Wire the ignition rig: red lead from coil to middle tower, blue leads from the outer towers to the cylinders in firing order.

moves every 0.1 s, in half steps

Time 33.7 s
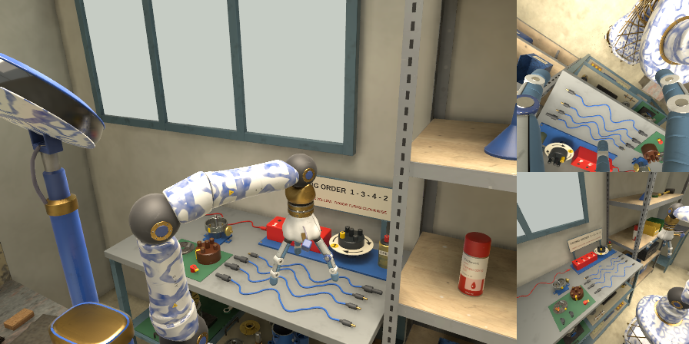C521 R522648462500600500411500546142t500418647i571541647m429541647e450593424

hold
B503503499
B510512496
B520523492
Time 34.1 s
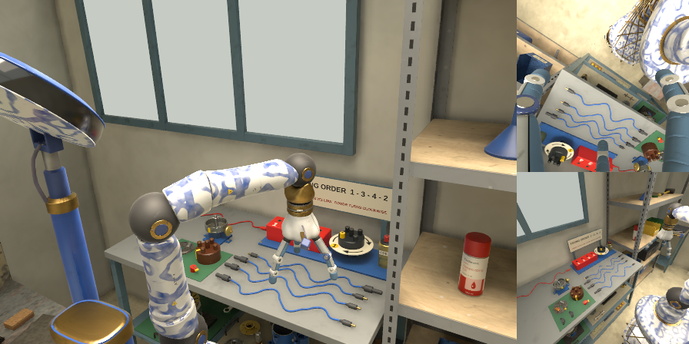C521 R522648463500600500411500546142t500418647i571541647m429541647e449593426

B529534488
B536541486
B539544485
B539544485
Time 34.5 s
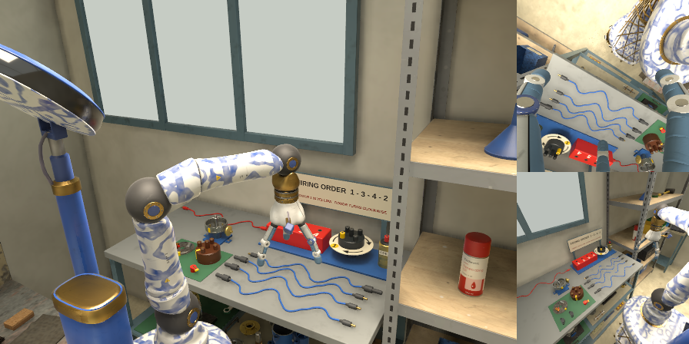C521 R514648484500600500413500550142t500418647i571541647m429541647e442593446

B536541486
B530534488
B521524491
B510512495
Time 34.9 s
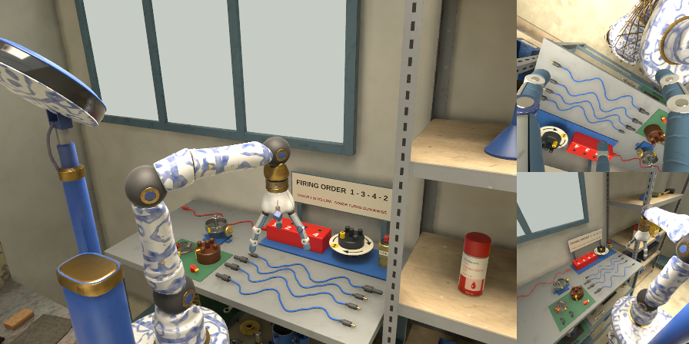C521 R510648498500600500415500553142t500418647i571541647m429541647e436593464

hold
hold
hold
hold
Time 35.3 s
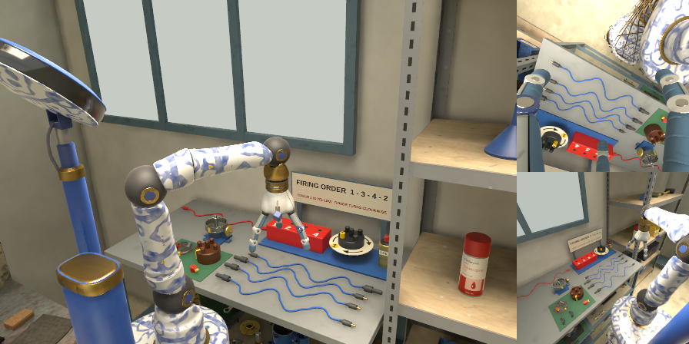C521 R510648497500600500415500553142t500418647i571541647m429541647e435593465

hold
hold
R495502534500496497500t500503500i497499500m503498500
R487504570501494492500t500509500i493496500m507496500
R479510601501490486500t500512500i490494500m510494500
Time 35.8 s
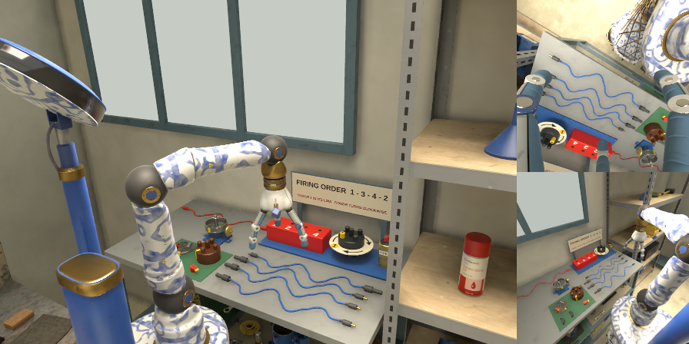C521 R509649504502600500414502551140t500422647i567539647m433539647e435593466

R476516615501488483500t500510500i491494500m509495500
R474522622501486483500t500508500i491495500m509495500
R472528626503484482500t500506500i491495500m509495500
R472532623501484480500t500505500i491495500m509495500
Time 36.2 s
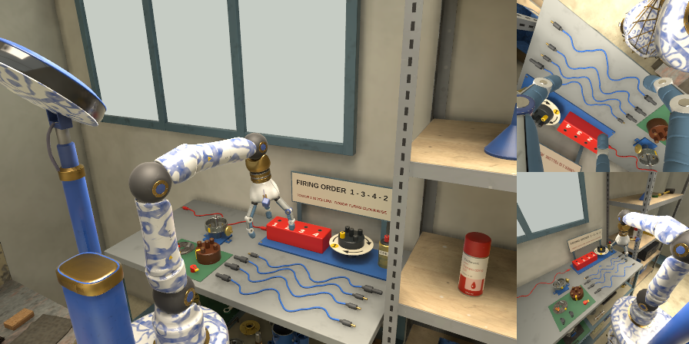C521 R503653529515599501410513542114t500434647i556532647m444532647e437592470

R471534621500484479500t500506500i491495500m509495500
R471536621500482479500t500507500i491495500m509495500
R471538621501482477500t500508500i491494500m509494500
R472540620500482476500t500508500i490494500m510494500
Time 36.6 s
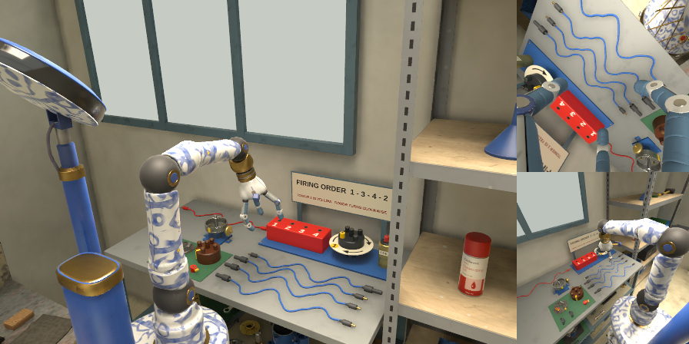C521 R498660552528596502409526532096t500441647i547527647m453527647e440591482

R472544620497482476500t500508500i490494500m510494500
R472546620496482477500t500508500i490494500m510494500
R473546617496484477500t500508500i489494500m511494500
R473548617497484476500t500509500i489494500m511494500
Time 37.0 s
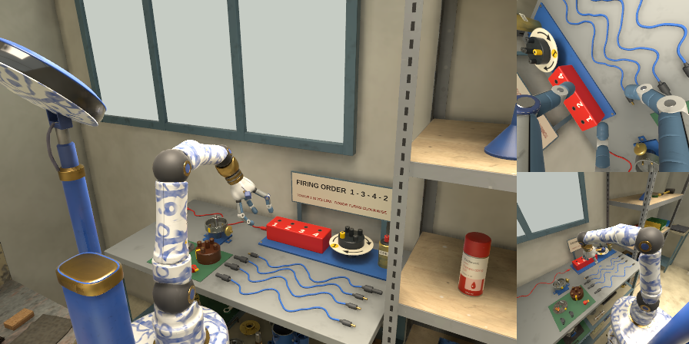C521 R492670580545589504412544518068t500452647i534519647m466519647e443594501

R474550619496484474500t500512499i489494499m512494499
R475552617495484476500t500512500i488493500m512493500
R475556617493484477500t500513500i495497500m505497500
R478556615494486478500t500512500i495497500m505497500
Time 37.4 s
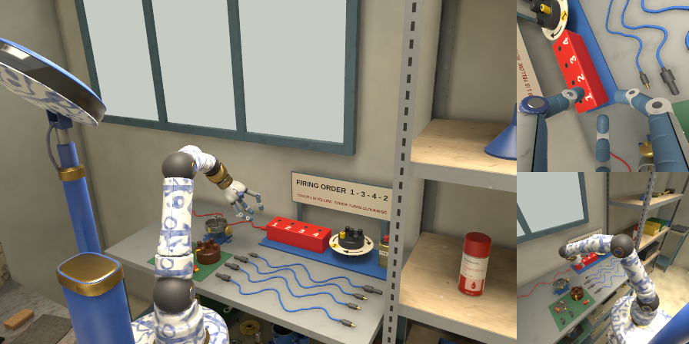C521 R486681604559581505419558506040t500466647i522512647m479512647e442604524

R481558615494486478500t500513500
R485560614494486478500t500508497i487492494m513492494
R487564613494488478500t500502500i498499500m501499500
R495564603495490483500t500503499i496498499m503498499
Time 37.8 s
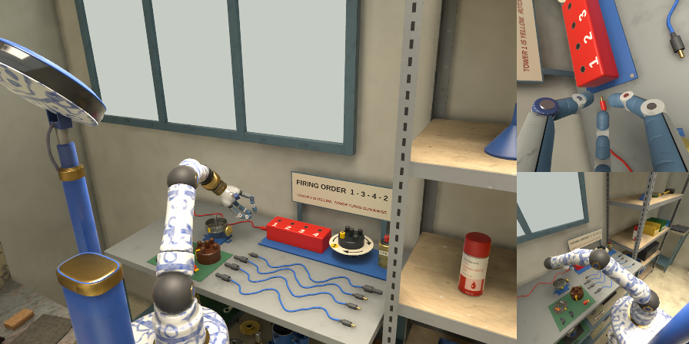C521 R483692625568573507427568497022t500478645i515508645m485508645e438624546

R501562589497492487500t500513495i488493493m512493493
R513556566499494490500t500500501i503502501m497502501
R520548544t500498502
R518526521
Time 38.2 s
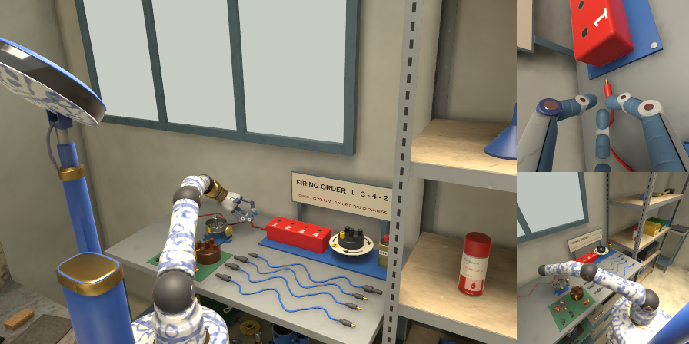C521 R484706643573568507433574493018t500481646i514508645m486508645e438646558

Rt500498501i505503502
hold
hold
R514508501498498513500
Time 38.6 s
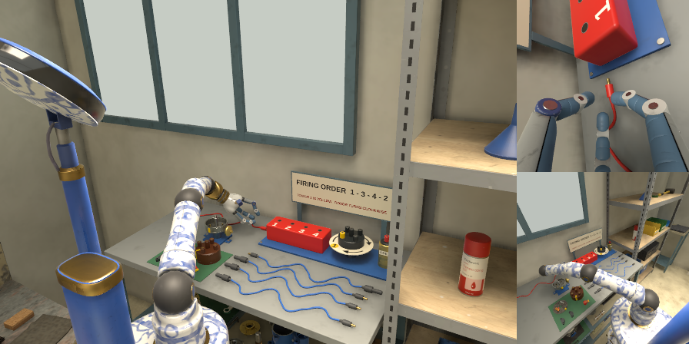C521 R485707643574567508433574493026t500479647i518510646m482510646e438647559

R527514500496494525500
R534518499495494531500
R530518501495492531500
R528520502497494524500
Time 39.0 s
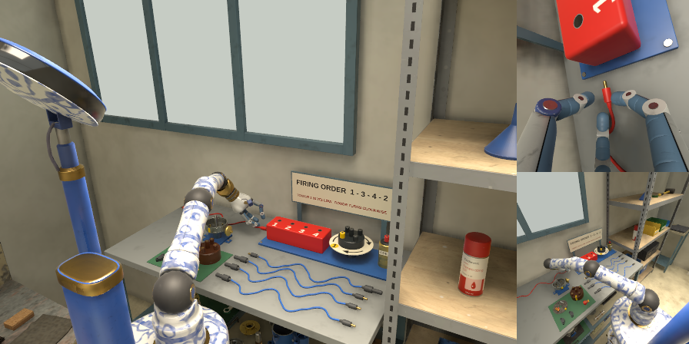C521 R491711644559581508421559487027t500479647i518511646m482510646e448647558

R528522502499496514500
R523522501
R517518501
R513514502
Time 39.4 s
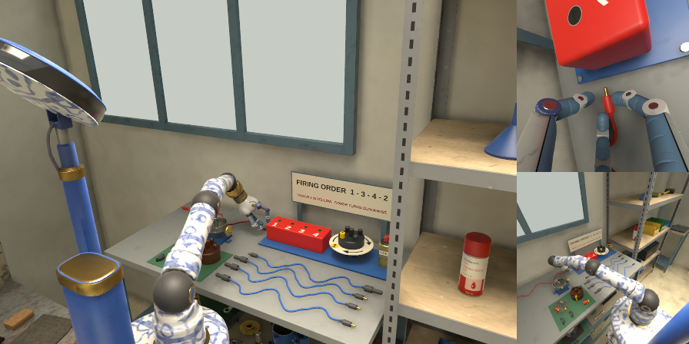C521 R495715644553584509417554485027t500479647i518511646m482510646e452650559

R510512502
hold
hold
Rt500503500i498499500m502500500
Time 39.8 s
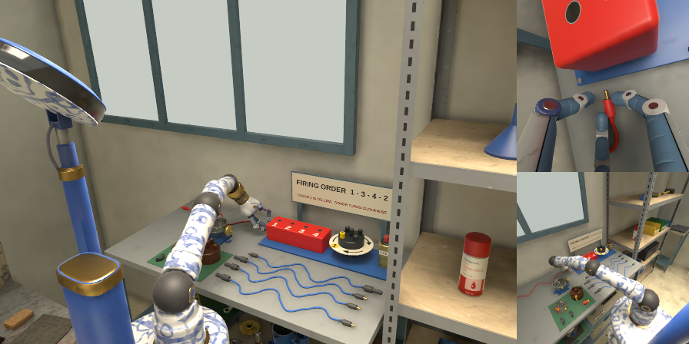C521 R496717645553584509417554486027t500479647i518511646m481509646e453651559

Rt500505500i496498500m504499500
Rt500505500
Rt500505500i496498500m504499500
Rt500503500i497498500m504499500
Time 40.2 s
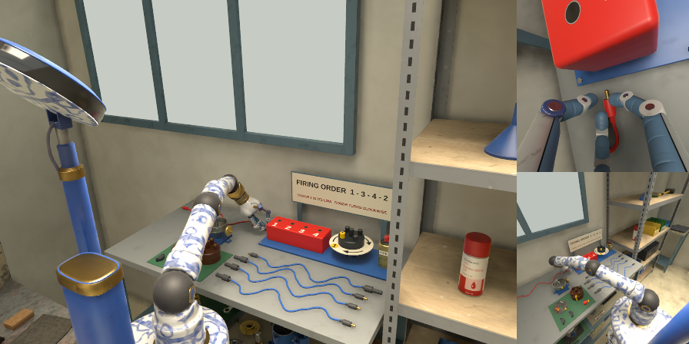C521 R497717645553584509417554486018t500484647i515509646m484508646e453651559

Rt500503499i497498499m503500499
R502500499500498500500t500504498i494497497m506498498
R502500499500486503500t500504498i495497497m506498498
R501500502498474504500i495497498
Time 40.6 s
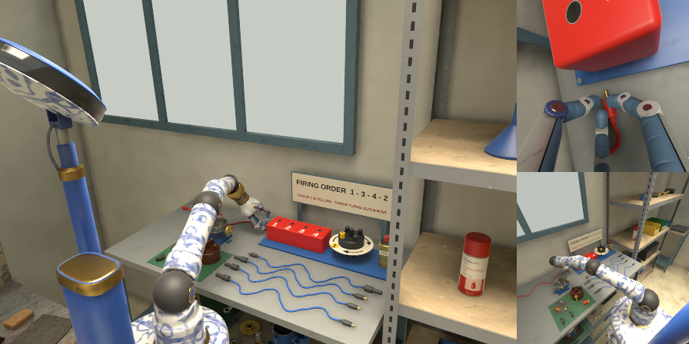C521 R497717645552584511418554482010t500488645i512507645m487505645e454649558

R500500500498468504500
R500500500500466503500t500501500
R500500500501466502500t500496502i502503502m499504502
R501502502501466502500
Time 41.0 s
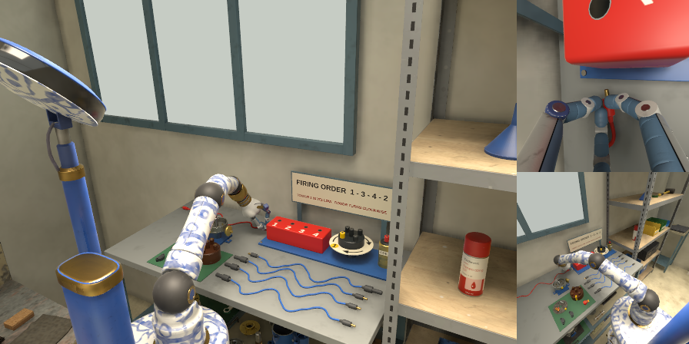C521 R496717645547585523423552463007t500489645i510505645m489504645e457639553

R501502502500466500500i503503503m498505503
R500504500502466499500m498506502
R501504502503466497500i503503502m498506502
R501506502503466497500i503503502m498506502
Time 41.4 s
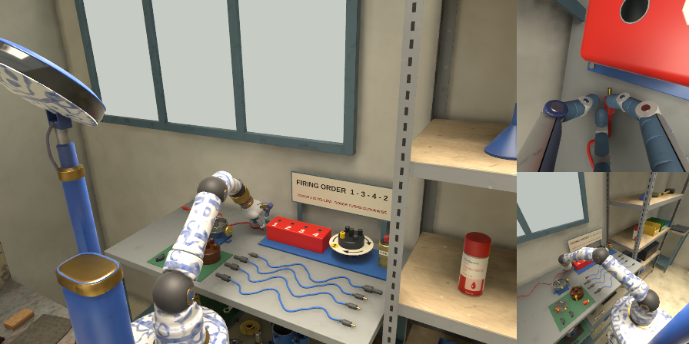C521 R496716645541584535436554446011t500486647i512507646m488505646e461633548

R501508502503466495500m498506502
R501508502503468495500t500497500i505503502m496508502
R500508503503480497500t500493500i510505502m491511502
R503508503500492500500i511506501m490512501
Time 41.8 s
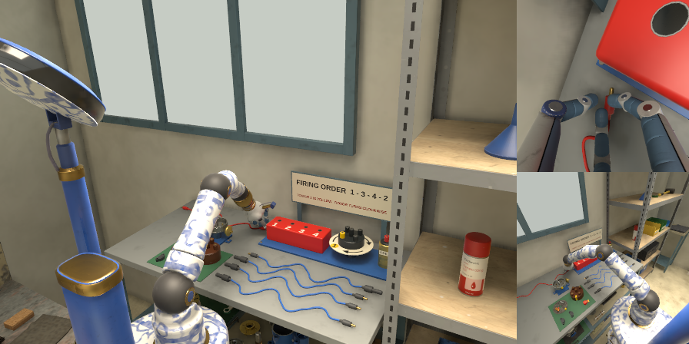C521 R496716646535582546450558435016t500483647i514509647m487506646e464629545

Ri511506501m489513502
Ri502501499m489514503
Ri498498499m489514504
R497504500i496497499m489514504
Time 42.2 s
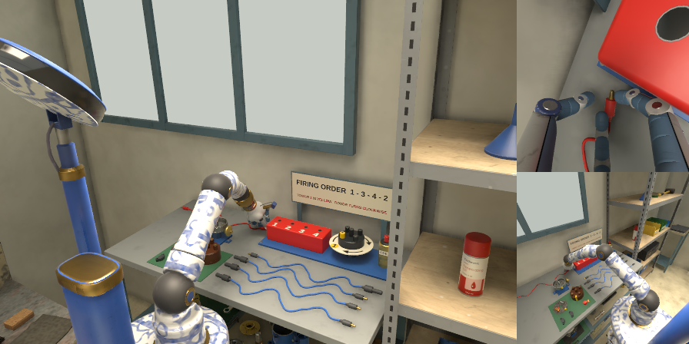C521 R497716646535582546451558435027t500479647i522513647m484507644e464629545

R493496495m489515505
R488486489500502500500
R484474488500512497500m497503502
R481474490500522497500m503496500
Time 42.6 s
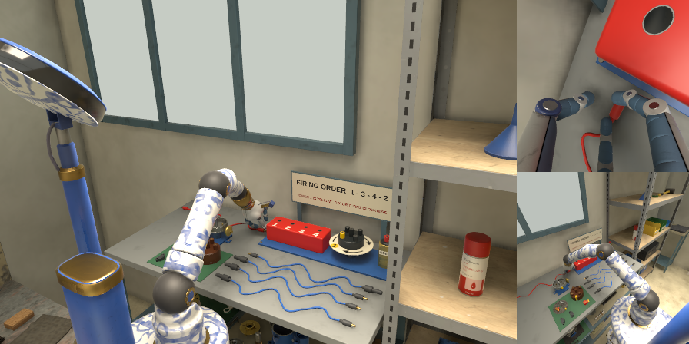C521 R494713644537582545449558437035t500479647i519511647m474521649e462626544

R481480493500528494500m506491499
R482486495500532494500m506492498
R480486496502532493500m505494498
R482488497503532492500
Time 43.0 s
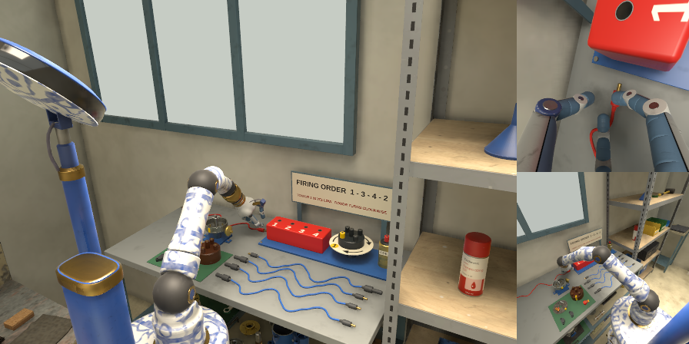C521 R491710643547580537439560447029t500479647i519511647m479513647e453626546

R480490499504532489500
R479492500505534488500
R479492500508532488500
R477494499508530488500
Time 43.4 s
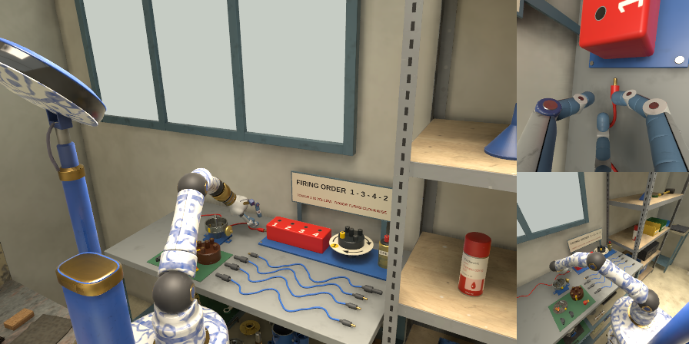C521 R487708642562574526433567467027t500479647i519511647m481511647e444630550

R476494500509530486500
R474496504509528486500
R483498502506516492500
hold
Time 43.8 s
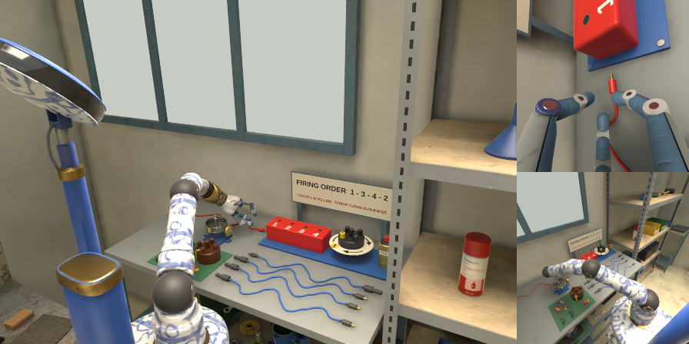C521 R482707642571568518434574483027t500479647i519511647m481511647e437637554

hold
R500500500500500500500
R501500502500502500500
R508508503500514500500
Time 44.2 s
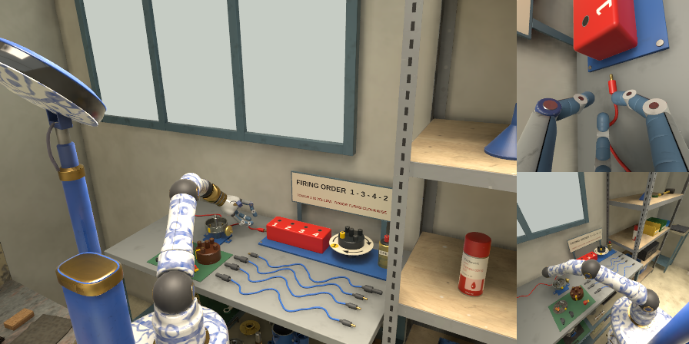C521 R482707642572568518434574484027t500479647i519511647m481511647e437637554

R517520504500526503500
R522528507500532503500
R522526504500532503500
R523526501500522503500
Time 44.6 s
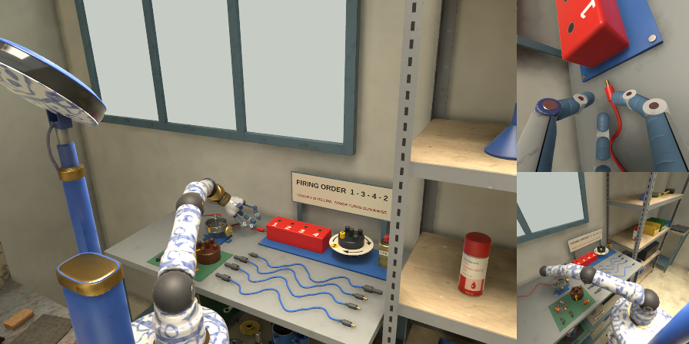C521 R486712642572569501431572498027t500479647i519511647m481511647e439655561

R521526500500510500500
R520520498
R515516502
R513512502
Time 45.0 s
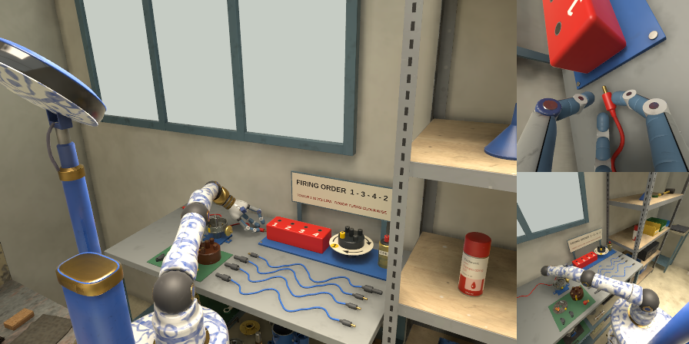C521 R490716642572569498431572502027t500479647i519511647m481511647e442663563

R510510499
R506508500
R503508500
hold
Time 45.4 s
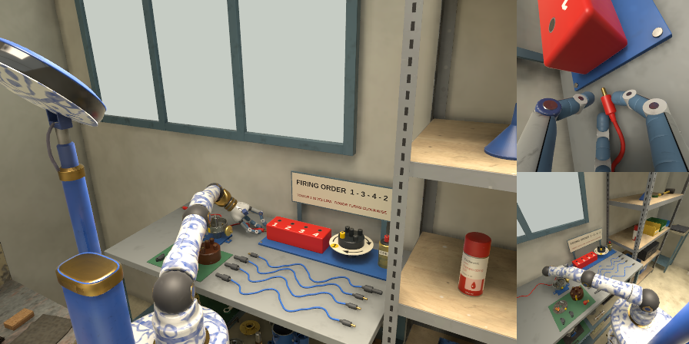C521 R492719643572569498431572501027t500479647i519511647m481511647e442664563

hold
hold
R500504500
R500508500
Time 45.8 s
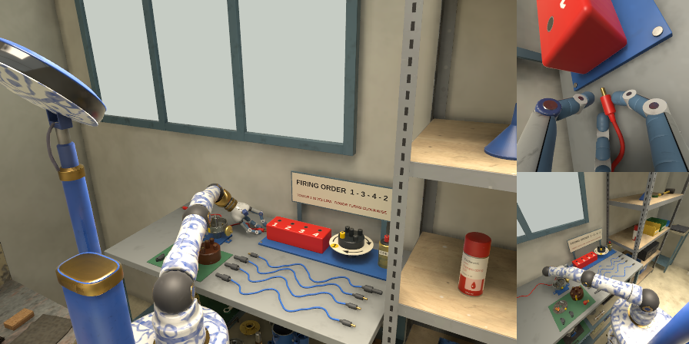C521 R492719642572569498431572502027t500479647i519511646m481511646e442664563

hold
hold
R502504499m500502501
Ri499502501
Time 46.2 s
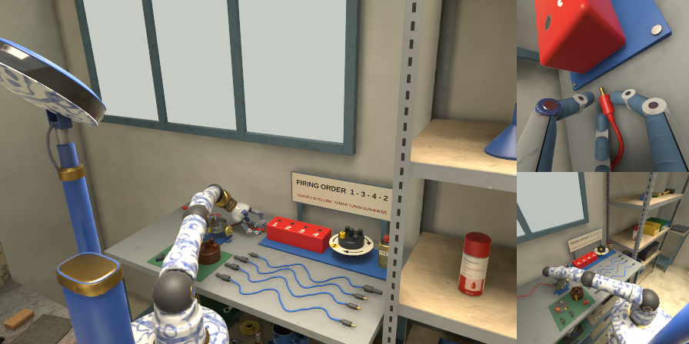C521 R492720642572569498431572502026t500479647i519509646m481509646e442664563

Ri500503501m500503501
Ri500503501
Rt500505500i496500501m504500501
Ri495499500m504499500
Rt500505500i495499500m505499500
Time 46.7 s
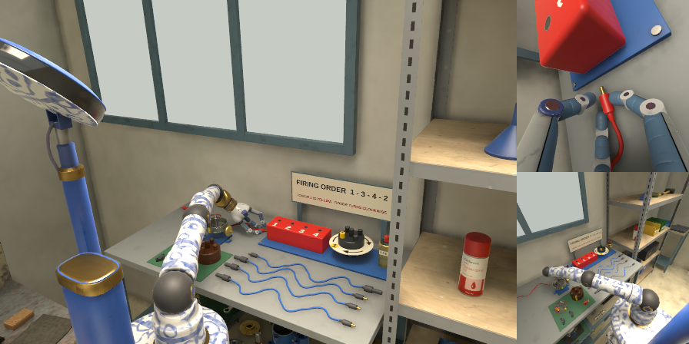C521 R492720642572569498431572502021t500482647i516508647m483508647e442664563

Rt500505500i499501500m501501500
Rt500505500
Rt500505500
Rt500505500
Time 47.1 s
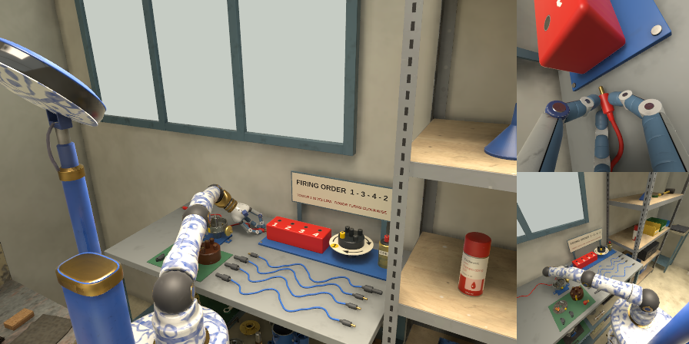C521 R492720642572569498431572502016t500488647i516507647m484507647e442664563

Rt500505500
R500502500t500501499i497500499m502501499
Rt500503497i493498497m507498497
Rt500506496i489495495m511495495
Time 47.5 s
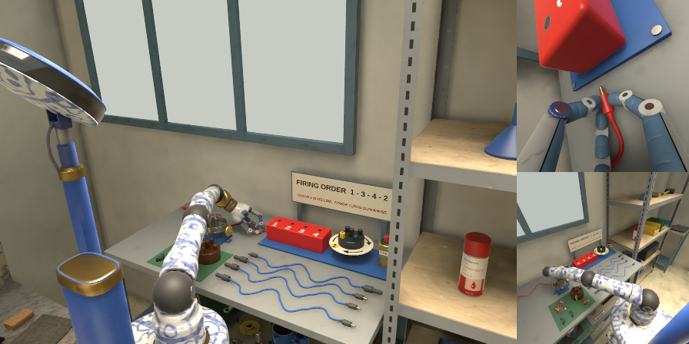C521 R492720642572569498431572502015t500490646i516508647m484508646e442665563

Rt500507496i489495495
hold
R500502500m509497496
R500504500
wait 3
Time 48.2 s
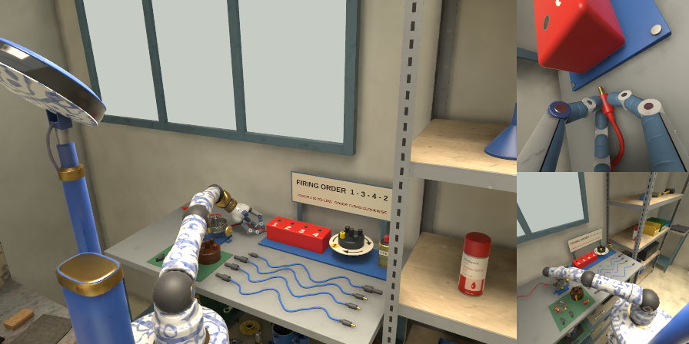C521 R492720642572569498431572502012t500490646i515506646m485506646e442665563

R500492500t500508496i487496494m511497495
R500480500t500509496i486495493m513496494
R502466499503500500500i485494492
R502454499507500499500i485493492m512495494
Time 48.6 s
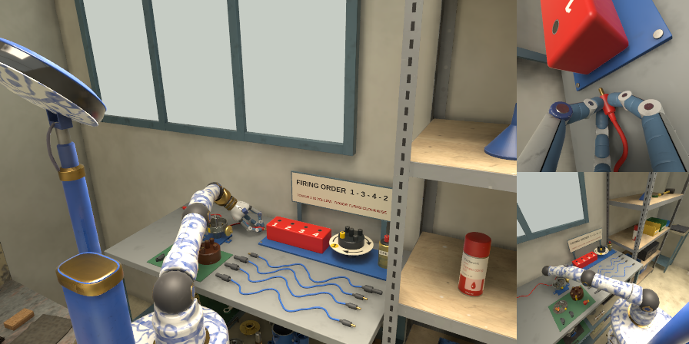C521 R492716642572569499431572502010t500493645i515507646m487507645e442662563

R500436497509500498500
R502420496508500501500
R505402493511500504500
R508386493512500505500t500506497m512495494
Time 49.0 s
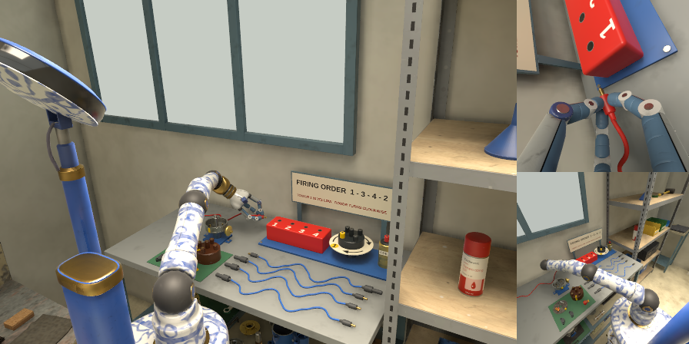C521 R492700642572569504431572507010t500493645i515507646m487506645e442647559

R508378491515500505500
R511376488518498508500
R512378487518498511500
R514378485518496511500
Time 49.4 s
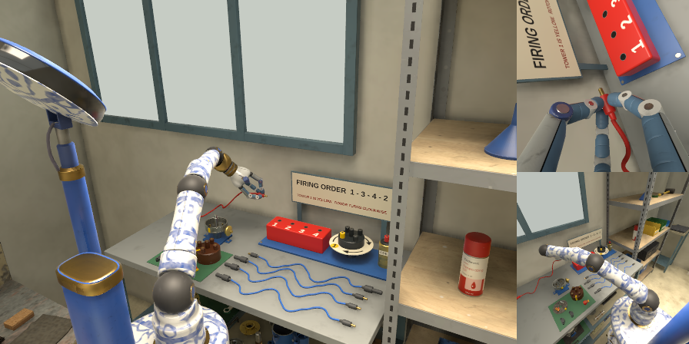C521 R494674640568572513426566515010t500493645i515507646m487506645e444631551

R517378485521496511500
R515380484523494511500
R517390483523492511500
R517402483522492513500i484493491m512496494
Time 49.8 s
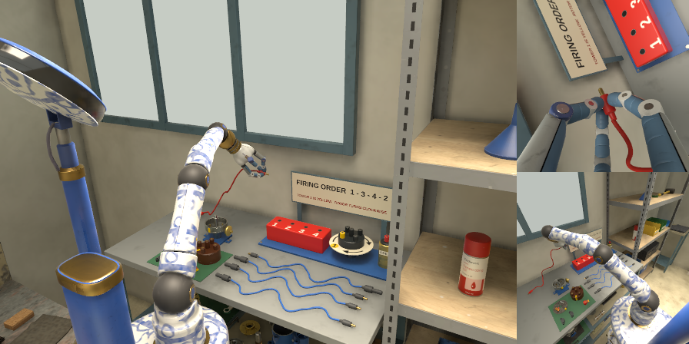C521 R497649638561574528420557521009t500493645i515507646m487506645e448619541

R515416484520490514500
R515428484519490515500
R515432481518490514500
R514432480516488512500
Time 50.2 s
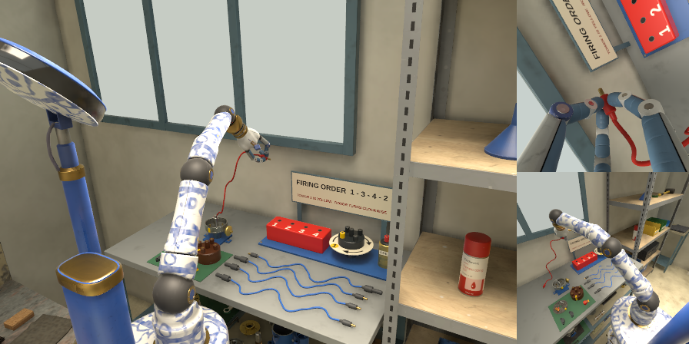C521 R500633634550575543414545523009t500493645i515507646m487507645e453612532

R511432479515488511500
R510434475515488511500
R507436472515488511500
R506436468514488509500
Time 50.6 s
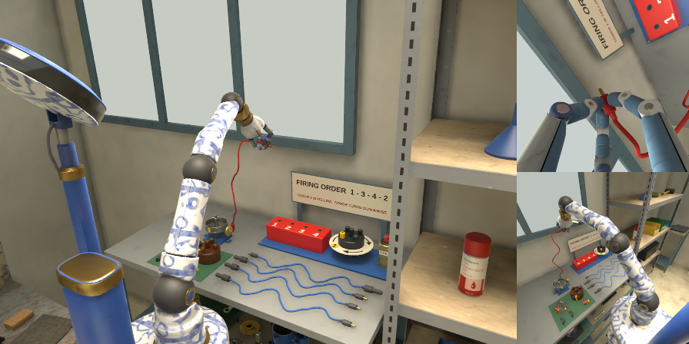C521 R502618630540573555409536519009t500493645i515507646m487507645e456607524

R504438465511490506500
R500442460508492506500
R494446454508492506500t501505497i482494491m511495495
R491452450505492506500
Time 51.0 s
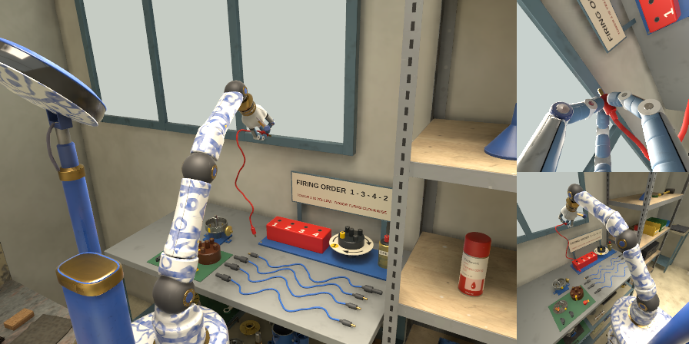C521 R502606622533571563406530515009t500493645i515507646m488507645e457602516

R485458444498496504500
R480466443492498507500
R475474442490500506500
R478482442487500506500
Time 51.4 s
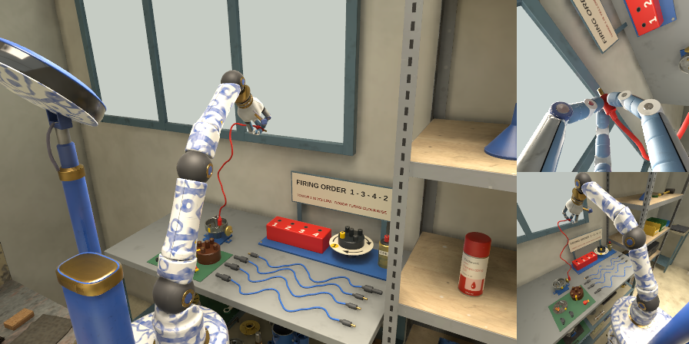C521 R498598610529574561405527512009t500493645i515507646m488507645e455599509

R478490450487500506500t501505497i482494490
R481496461490500506500t501505498
R489500478t501505498
Rt501505498
